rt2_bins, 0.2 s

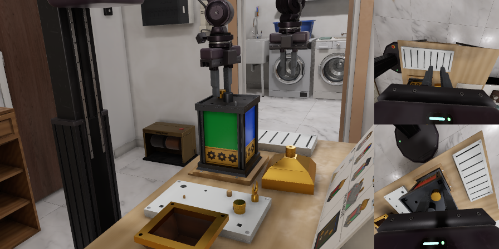R 401 52 186, 0 0 -100, 39 92 0, 34. L 533 278 207, 0 0 -100, 100 0 0, 18. Base. Camera 758 -798 376, -47 83 -29, 88 47 -6

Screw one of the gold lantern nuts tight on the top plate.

0 128 128 128 128 128 129 177 128 128 128 128 128 128 214 128 128 128
